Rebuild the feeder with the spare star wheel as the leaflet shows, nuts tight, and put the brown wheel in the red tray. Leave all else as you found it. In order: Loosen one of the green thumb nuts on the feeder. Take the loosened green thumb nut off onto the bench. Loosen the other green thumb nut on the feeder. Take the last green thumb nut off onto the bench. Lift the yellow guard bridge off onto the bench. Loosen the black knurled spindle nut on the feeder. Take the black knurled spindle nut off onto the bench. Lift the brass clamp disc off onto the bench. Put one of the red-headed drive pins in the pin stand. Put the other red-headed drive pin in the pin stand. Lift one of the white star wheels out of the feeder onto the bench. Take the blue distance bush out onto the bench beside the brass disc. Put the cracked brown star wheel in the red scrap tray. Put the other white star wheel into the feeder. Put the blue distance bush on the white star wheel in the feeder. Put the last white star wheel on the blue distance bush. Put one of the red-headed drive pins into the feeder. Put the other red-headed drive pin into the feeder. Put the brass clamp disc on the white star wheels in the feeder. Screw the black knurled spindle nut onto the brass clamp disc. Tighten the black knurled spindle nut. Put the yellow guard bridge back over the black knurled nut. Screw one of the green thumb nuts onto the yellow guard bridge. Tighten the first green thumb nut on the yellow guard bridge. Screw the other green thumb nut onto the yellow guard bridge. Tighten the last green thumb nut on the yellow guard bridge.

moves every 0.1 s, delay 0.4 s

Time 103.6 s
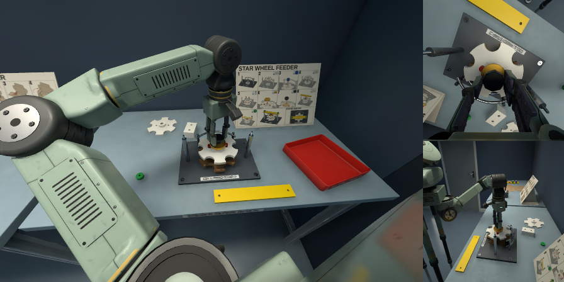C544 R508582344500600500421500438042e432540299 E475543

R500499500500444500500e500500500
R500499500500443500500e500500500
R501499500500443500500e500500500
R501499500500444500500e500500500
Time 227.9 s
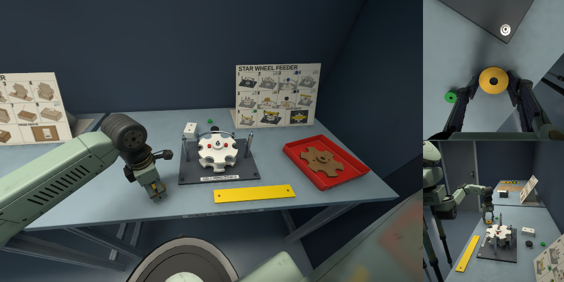C544 R456612312501600500556500417056e407563236 E475543

R524448515
R530446519
R533447521
R537450523500500500500
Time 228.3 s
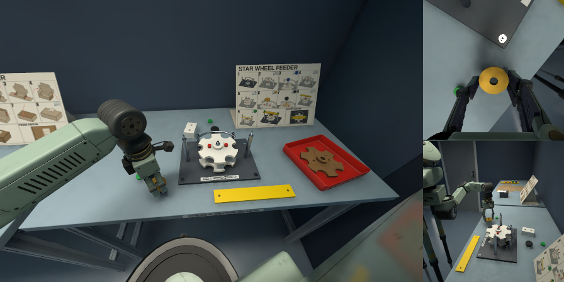C544 R458602313500600501556500417056e408559238 E475543

R543465527e521474552
R551480532e522486563
R554494535e523497568
R556502535e527505569
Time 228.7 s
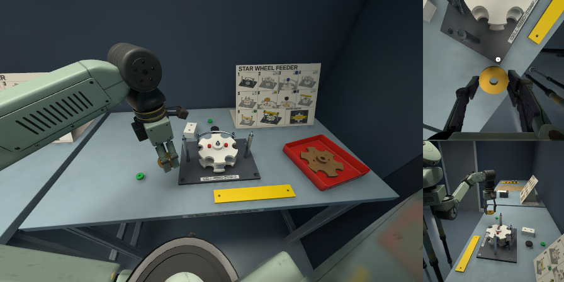C544 R471580321500600500556500417056e413543252 E475543

R551512532e527510561
R543519527e524509546
R527523518
R512522508
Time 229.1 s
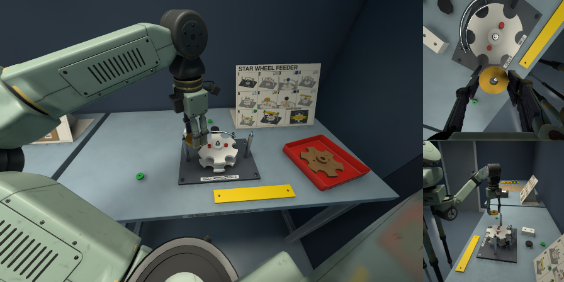C544 R492572335500600499556500417056e423535277 E475543

R502513502
R500506500
hold
hold
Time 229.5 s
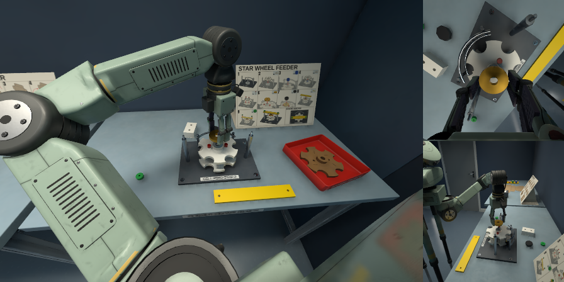C544 R508580344500600500556500417056e433538297 E475543

hold
hold
R500499500
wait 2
R500501500
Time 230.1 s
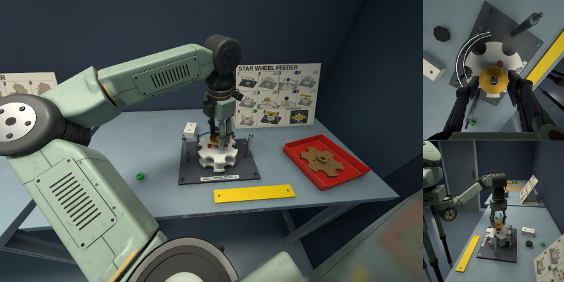C544 R508582344500600500556500417056e432539298 E475543

R500502500
R500504500
R500504500
R500504500
R500504500
R500505500
R500505500
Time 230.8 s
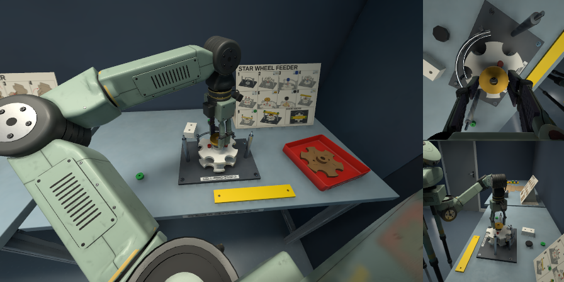C544 R508583344500600500556500417056e432540298 E475543

R500504500
R500504500
R500504500
R500504500
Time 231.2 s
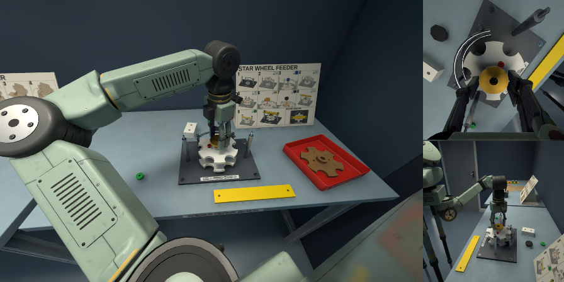C544 R508585344500600500556500417056e432540298 E475543

R500503500
hold
hold
hold
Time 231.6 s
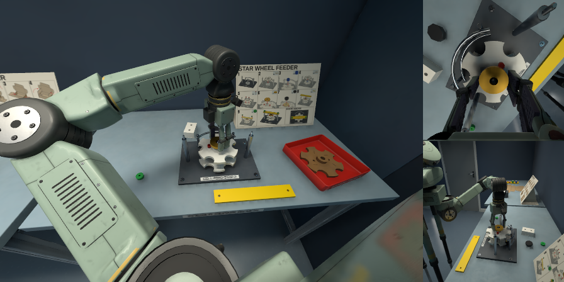C544 R508587344500600500556500417056e432541299 E475543

R500500500500500500510
R500500500500500500508
hold
hold
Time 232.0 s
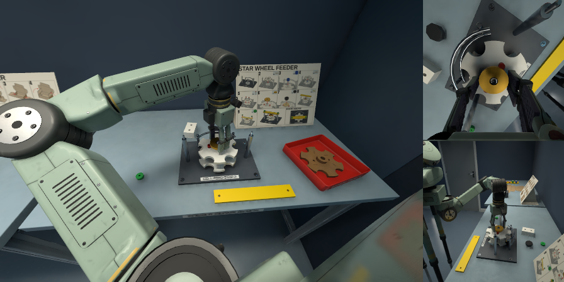C544 R508588344500600500556500417056e431542299 E475543

R500495500
R500487500
R500480505500496500500
R500478513500489500500e509496508
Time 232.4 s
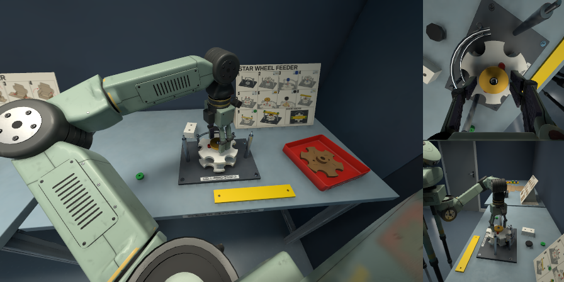C544 R508588344500600500556500417066e431542299 E475543

R500486527500480500500e513502516
R499500544500471500500e518500520
R498510557500464501500e523498522
R498513564500459500500e526509530
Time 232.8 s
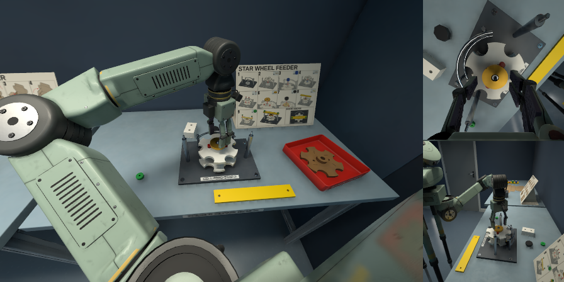C544 R508582346500600500560500420064e432539298 E475543

R498516565501458500500e527515532
R498518563501460500500
R498524551501463501500
R498534533502466501500
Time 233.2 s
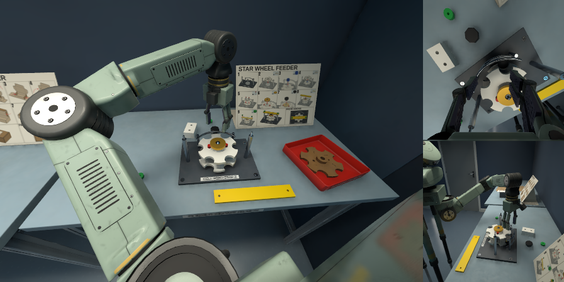C544 R508582365500600499589500454064e440540306 E475543

R499538517502473501500
R499532506502483500500
R501521501501491500500
R500510500
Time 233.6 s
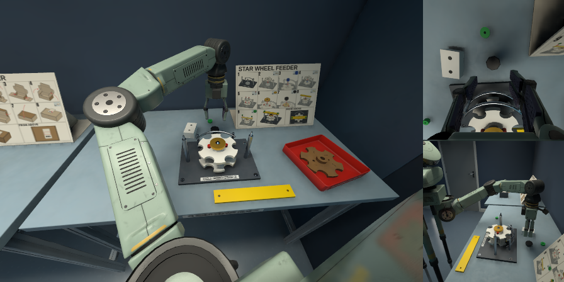C544 R507591388500600498600500508064e451545318 E475543

hold
hold
hold
hold
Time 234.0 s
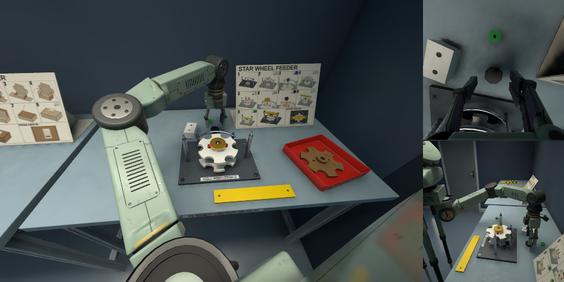C544 R507603391500600499595500531064e452549320 E475543

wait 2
R500508499500500500491
R499517499
R499518500
R500513500
R500506500
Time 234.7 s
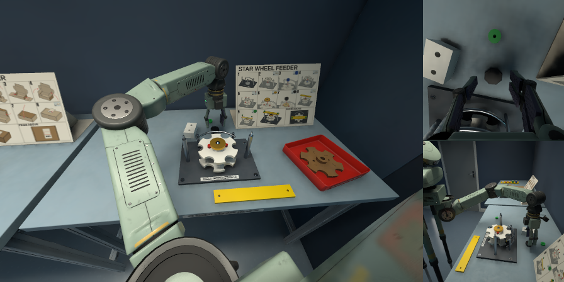C544 R507603391500600500595500531064e451550320 E475543

R500502500
hold
hold
R500500500501500499460
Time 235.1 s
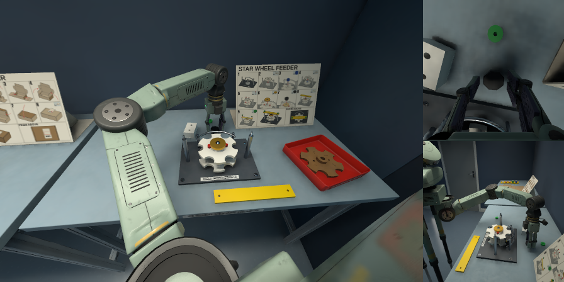C544 R507609391500600500595500531055e450552321 E475543

R500500500500500499460
R500500500500500500460
R500500500500500500460
R500500500500500500460
R500500500500500500490
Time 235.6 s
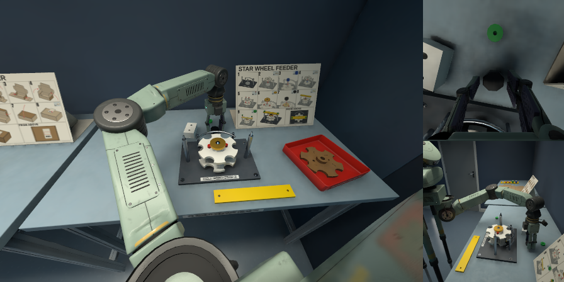C544 R507610391500600500595500531055e450553321 E475543

R500500500500500500490
R500500500500500500490
R500495500500499500500
R500488500500497500500
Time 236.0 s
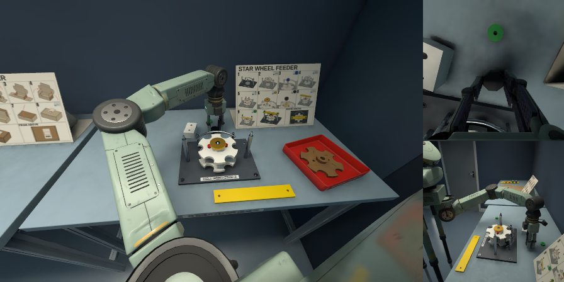C544 R507610391500600500595500531043e450553321 E475543

R500475499500490500500
R500461495500480500500
R501454485500472500500e501477490
R501454471500468500500e492482486
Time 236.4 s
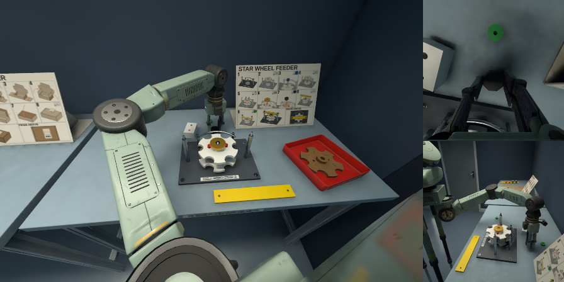C544 R507609391500600500595500531042e450552321 E475543

R502462457499466500500e483489482
R502471446499464500500e477489476
R502478440499463500500e475492475
R502480437498462500500e477490472
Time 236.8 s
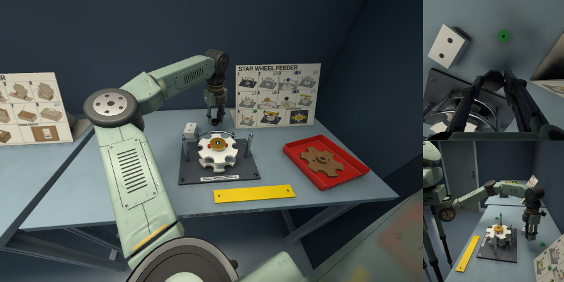C544 R507595388500600501583499555042e450545318 E475543

R502485442498465499500e482486471
R502491450498471500500e485493478
R501500464498478500500e487504489
R501511480499486500500e491507496
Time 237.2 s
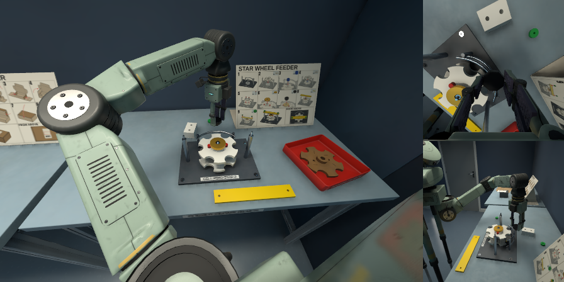C544 R508581367500600502545498589042e441540308 E475543

R500514491499493500500
R501508497
hold
hold
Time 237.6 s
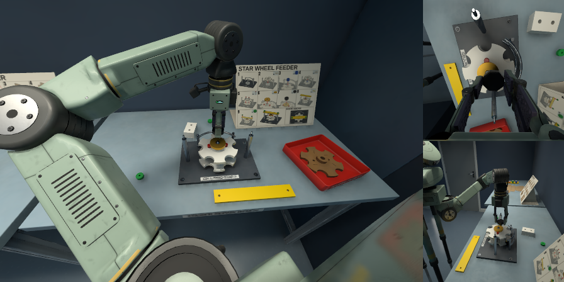C544 R508577346500600501503499600042e434537299 E475543

hold
hold
hold
hold
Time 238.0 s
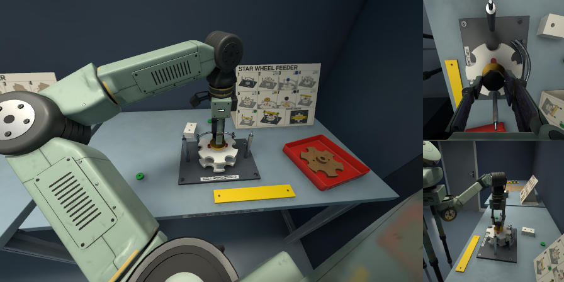C544 R509580344500600500497500600042e433538298 E475543

R499501500
R499502500499500499500
R499503501
R500503501
R500503500
R500503500
R500502500
hold
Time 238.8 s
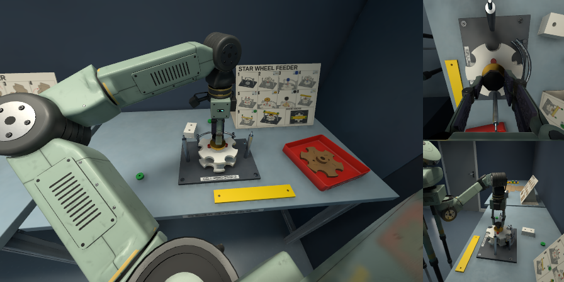C544 R508581344501600499497501600042e433539298 E475543

hold
R500502500500522500500
R500502500500544500500
R500502500500554500500e498528517
R500502500500555500500e498520511
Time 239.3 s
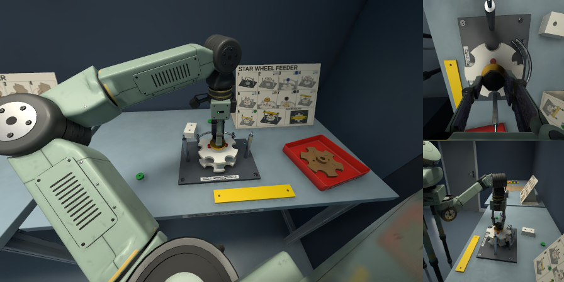C544 R508582344500600500497500600042e433539298 E475543

R500502500500556500500e499512506
R500502500500555499500e499502500
R500502500500556499500e499502500
R500502500501555500500e499502500
